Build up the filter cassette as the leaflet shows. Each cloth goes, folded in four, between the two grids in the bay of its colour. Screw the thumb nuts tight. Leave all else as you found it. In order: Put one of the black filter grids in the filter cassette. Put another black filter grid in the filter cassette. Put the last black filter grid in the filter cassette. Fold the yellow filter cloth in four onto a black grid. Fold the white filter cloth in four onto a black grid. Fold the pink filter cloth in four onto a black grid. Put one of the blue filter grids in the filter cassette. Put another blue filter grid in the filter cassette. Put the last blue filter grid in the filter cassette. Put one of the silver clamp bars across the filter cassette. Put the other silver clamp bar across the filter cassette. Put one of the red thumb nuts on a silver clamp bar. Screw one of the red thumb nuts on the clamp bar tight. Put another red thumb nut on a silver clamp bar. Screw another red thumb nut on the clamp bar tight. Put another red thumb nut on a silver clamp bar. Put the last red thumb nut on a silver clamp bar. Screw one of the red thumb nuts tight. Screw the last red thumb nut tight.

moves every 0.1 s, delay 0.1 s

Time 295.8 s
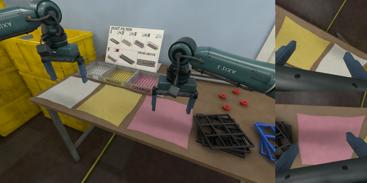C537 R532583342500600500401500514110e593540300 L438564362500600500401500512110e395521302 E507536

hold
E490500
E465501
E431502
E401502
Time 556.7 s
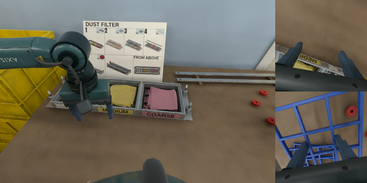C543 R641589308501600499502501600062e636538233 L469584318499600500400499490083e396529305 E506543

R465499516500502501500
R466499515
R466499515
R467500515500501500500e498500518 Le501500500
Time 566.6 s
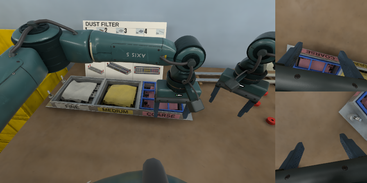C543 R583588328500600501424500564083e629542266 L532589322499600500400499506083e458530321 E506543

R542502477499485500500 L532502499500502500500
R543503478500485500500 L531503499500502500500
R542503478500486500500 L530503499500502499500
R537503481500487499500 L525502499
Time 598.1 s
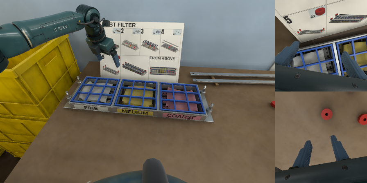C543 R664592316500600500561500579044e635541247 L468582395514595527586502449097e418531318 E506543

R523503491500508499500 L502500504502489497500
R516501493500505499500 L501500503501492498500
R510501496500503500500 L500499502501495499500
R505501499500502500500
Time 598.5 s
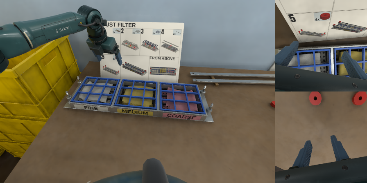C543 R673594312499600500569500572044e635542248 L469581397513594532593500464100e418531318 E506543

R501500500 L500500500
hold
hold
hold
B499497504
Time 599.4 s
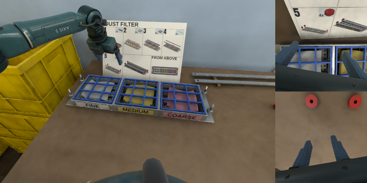C543 R673593312500600500570500571044e635542248 L469581397513594532593500464100e418531318 E506543

B488469540
B487466544
B486464547
B486463549
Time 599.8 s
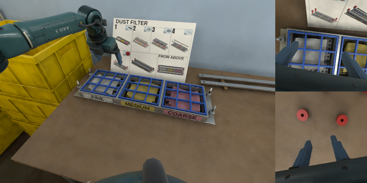C543 R673594312500600500570500571044e633542246 L469581397513594532593500464100e418531320 E506543

B486463549
B486464547
B486466544
B488470540
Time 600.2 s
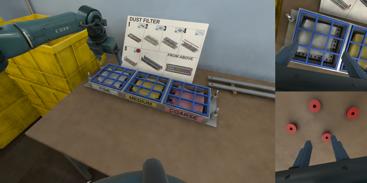C543 R673594312500600500570500571044e635542248 L469581397513594532593500464100e418531318 E506543

B490474535
B492479528
R500500500 B494485521
B496491512
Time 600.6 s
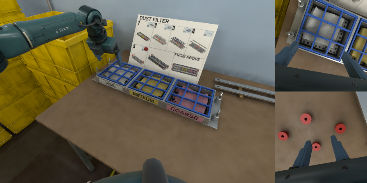C543 R673594312499600500570500571044e634542248 L469581397513594532593500464100e418531318 E506543

hold
B499499501
B500499502
B499498503
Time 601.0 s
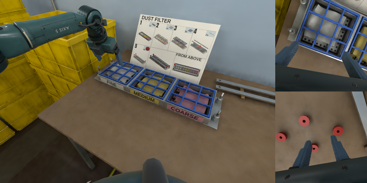C543 R673593312500600500570500571044e635542248 L469581397513594532593500464100e418531318 E506543

B499497504
B498496505
B498494507
B497494508
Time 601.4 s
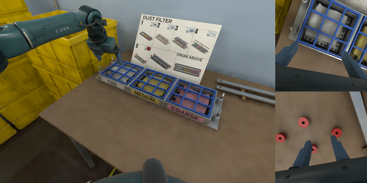C543 R673593312500600500570500571044e635542248 L469581397513594532593500464100e418531318 E506543

B497493509
B497493509
B497492510
B496492511
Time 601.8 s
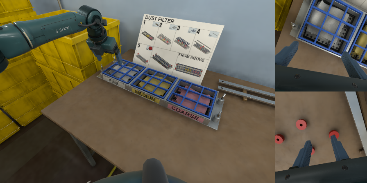C543 R673594312500600500570500571044e635542248 L469581397513594532593500464100e418531318 E506543

B496491512
B496491512
B496491513
B496490513
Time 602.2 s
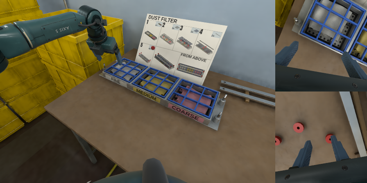C543 R673594312500600500570500571044e634542247 L469581397513594532593500464100e418531319 E506543

B496490513
L500500500 B496490513
B496490514
B495490514
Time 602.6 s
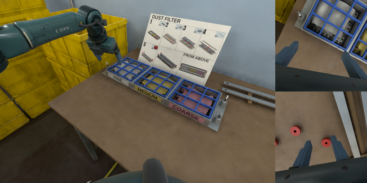C543 R673593312500600500570500571044e635542248 L469581397513594532593500464100e418531318 E506543

B495490514
B496490513
B496490513
B496490512
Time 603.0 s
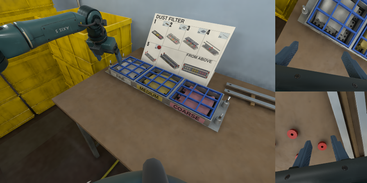C543 R673594312500600500570500571044e635542248 L469581397513594532593500464100e418531318 E506543

B496491512
B497492511
B497492511
B497492510
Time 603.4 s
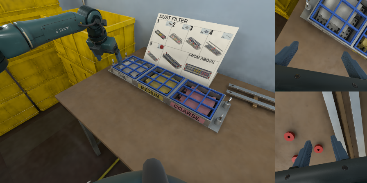C543 R673593312500600500570500571044e635542248 L469581397513594532593500464100e418531318 E506543

B497493509
B497494508
B497495507
B498496506
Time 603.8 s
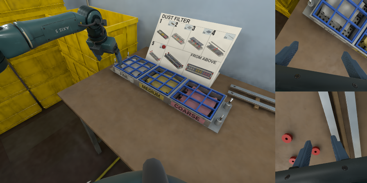C543 R673594312500600500570500571044e635542248 L469581397513594532593500464100e418531318 E506543

B499497504
B499497503
B499498502
hold
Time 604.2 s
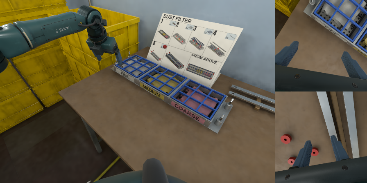C543 R673594312500600500570500571044e635542248 L469581397513594532593500464100e418531318 E506543

hold
hold
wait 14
R500500501500500500497
R500501504500499500500
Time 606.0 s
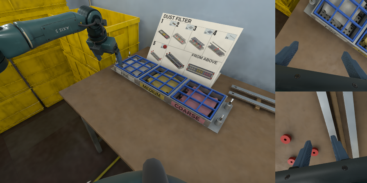C543 R673594312500600500570500571043e635542248 L469581397513594532593500464100e418531318 E506543

R501502507
R502505513500497500500
R503508517500496500500
R503512516500495500500
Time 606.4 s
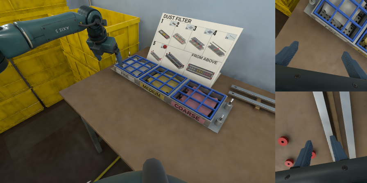C543 R674595317499600500567501574041e633543254 L469581397513594532593500464100e418531318 E506543

R503514512500495499500
R503516507
R503517505
R502514502
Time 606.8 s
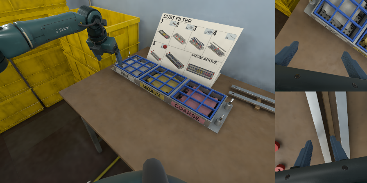C543 R675602320500600500564500577041e631545260 L469581397513594532593500464100e418531318 E506543

R501509501
R500504500
hold
hold
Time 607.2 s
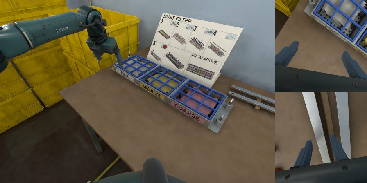C543 R676604321500600500564500577041e631546261 L469581397513594532593500464100e418531318 E506543

hold
R500501500
R500502500
R500504500
R500505500
R499506499
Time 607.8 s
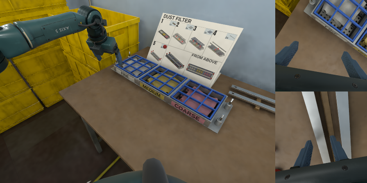C543 R676605321500600500564500577041e631546261 L469581397513594532593500464100e418531318 E506543

R499506499
R500506499
R500506500
R500505501
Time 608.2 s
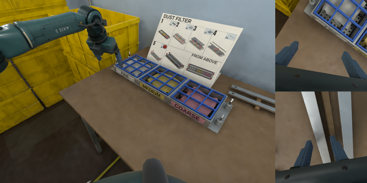C543 R675608320500600500564500577041e631547260 L469581397513594532593500464100e418531318 E506543

R500504501
R500503500
hold
hold
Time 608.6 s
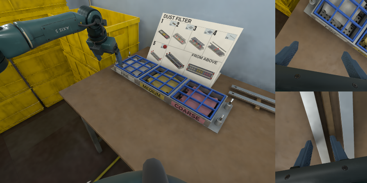C543 R675610320500600500564500577041e630548261 L469581397513594532593500464100e418531318 E506543

R500500500500500500468
hold
hold
hold
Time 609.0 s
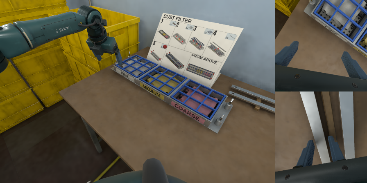C543 R675610320500600500564500577024e630548261 L469581397513594532593500464100e418531318 E506543

hold
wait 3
R500497500
R500493500
R500488500
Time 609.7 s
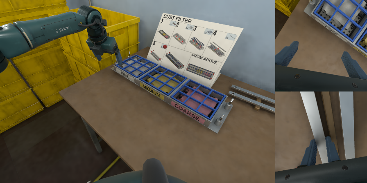C543 R675609320500600500564500577022e630547260 L469581397513594532593500464100e418531318 E506543

R500485500
R500486500
R500489500
hold
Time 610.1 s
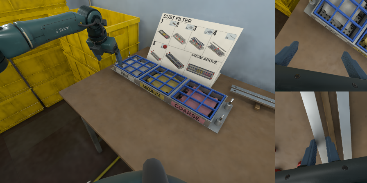C543 R675604320500600500564500577022e631546260 L469581397513594532593500464100e418531318 E506543

hold
hold
R499496499
R497492497
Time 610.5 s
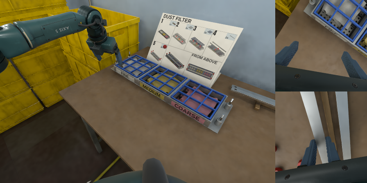C543 R675603320500600500564500577022e631545260 L469581397513594532593500464100e418531318 E506543

R494486494
R491482490
R486481487
R481482484500499501500
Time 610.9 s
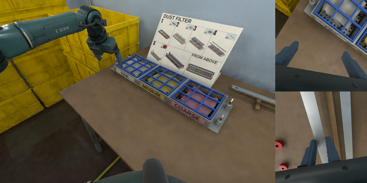C543 R671597316501600500564500577022e634543252 L469581397513594532593500464100e418531318 E506543

R473484484
R466486486
R462489491
R462492495500499501500
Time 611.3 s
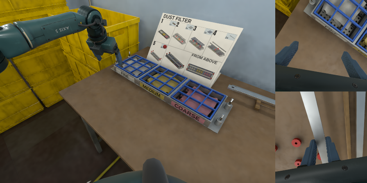C543 R658591311501600500564500577022e636540240 L469581397513594532593500464100e418531318 E506543

R465496500500498501500
R468498505500498501500
R468499508500498500500
R467499511500497500500
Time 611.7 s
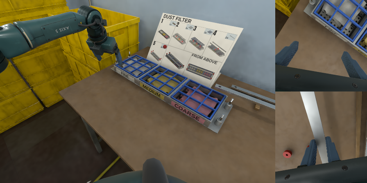C543 R644590313500600500562500579022e636540238 L469581397513594532593500464100e418531318 E506543

R467499513500497500500
R466499515500497501500
R465499516
R465499518500498500500
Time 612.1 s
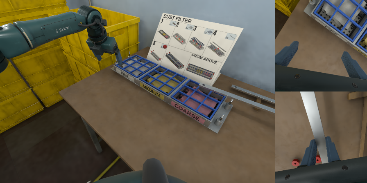C543 R632590318500600500559500581022e635541243 L469581397513594532593500464100e418531318 E506543

R465499519500497500500e496502522
R464499520501497501500
R465498521501498501500
R465499521500498500500
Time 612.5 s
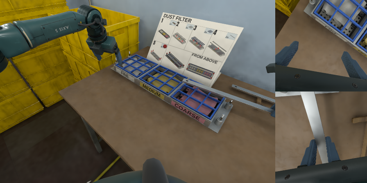C543 R616590327500600500556500583022e633543255 L469581397513594532593500464100e418531318 E506543

R465499521500497500500
R466499521
R467499520501497501500
R467499520
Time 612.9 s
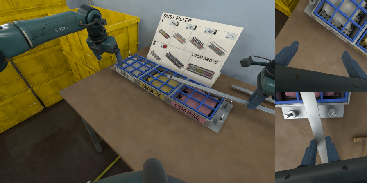C543 R601590336500600500554500584022e628545267 L469581397513594532593500464100e418531318 E506543

R468499519500497500500
R468499519500497500500
R468499519500497500500
R468499519500497500500
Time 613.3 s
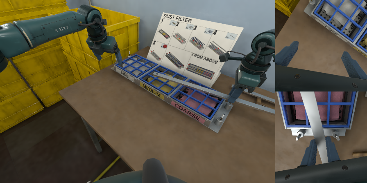C543 R588590344500600500550500586022e621546278 L469581397513594532593500464100e418531318 E506543

R468499520500497500500
R469499520501497500500
R469499520501497500500
R469500520500497500500
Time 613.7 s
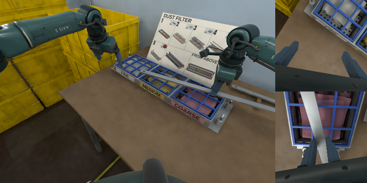C543 R575590353500600500547500588022e612546289 L469581397513594532593500464100e418531318 E506543

R468500520500497500500
R468499520501497500500
R469498521501497501500
R469499521500497501500
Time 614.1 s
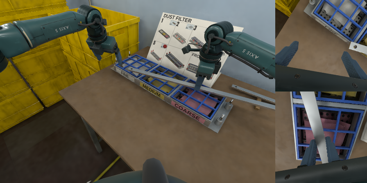C543 R563590361500600500543500590022e603546296 L469581397513594532593500464100e418531318 E506543

R469500521500497500500
R469500521501497500500
R471499522501497500500
R472498521501497500500
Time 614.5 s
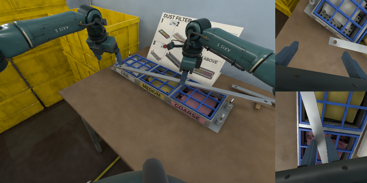C543 R549590371500600500539500592022e585544306 L469581397513594532593500464100e418531318 E506543

R476499518
R480499514500498500500
R487499510
R492499506
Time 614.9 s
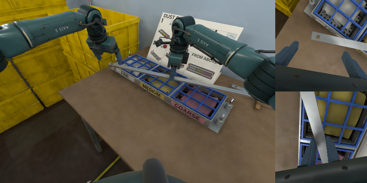C543 R541590377500600499536501593022e574542309 L469581397513594532593500464100e418531318 E506543

R497499503
hold
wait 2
B501501499
B502504496
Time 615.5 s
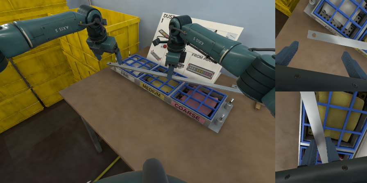C543 R540590378500600500536500593022e570542310 L469581397513594532593500464100e418531318 E506543

B505509492
B508514488
B510519483
B513523479
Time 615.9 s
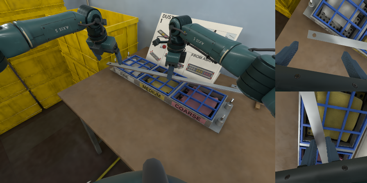C543 R540590378500600500536500593022e569542310 L469581397513594532593500464100e417531319 E506543

B515526476
B517530474
B518533471
B520535468
